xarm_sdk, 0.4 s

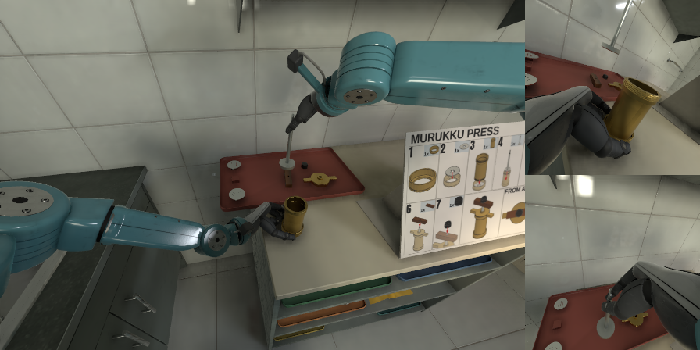R 598 -161 248, 35 46 -82, 80 -59 1, 0, tips 15 37 124, 16 56 125, 6 44 63. L 480 -147 13, -23 -88 -42, -97 26 -1, 37, tips 14 -10 124, 14 -77 125, 6 -45 62. Base. Head -10 40. Camera 183 -15 456, 75 -13 -64, -17 -98 0
right.set_servo_cartesian([597.8, -161.4, 247.9, 179.6, -35.1, 53.8])
right.set_gripper_position(0)
right.move_thumb(15.1, 36.8, 124.3)
right.move_index(16.1, 55.5, 125.2)
right.move_middle(6.2, 44.3, 62.8)
left.set_servo_cartesian([479.6, -146.7, 13.1, -178.9, -65.1, -105.9])
left.set_gripper_position(325)
left.move_thumb(14.0, -9.6, 124.3)
left.move_index(14.2, -77.2, 125.3)
left.move_middle(6.4, -45.3, 62.2)
base.move(0.0, 0.0, 0.0)
head.move(-10.0, 40.0)

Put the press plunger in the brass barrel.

right.set_servo_cartesian([543.0, -158.1, 242.0, 180.0, -35.2, 71.1])
right.move_thumb(16.1, 46.1, 121.5)
right.move_index(17.6, 46.0, 121.6)
right.move_middle(6.1, 44.2, 62.6)
left.set_servo_cartesian([479.7, -146.6, 12.3, -179.2, -65.1, -105.7])
left.set_gripper_position(192)
left.move_thumb(15.6, -42.6, 117.5)
left.move_index(18.6, -45.2, 116.3)
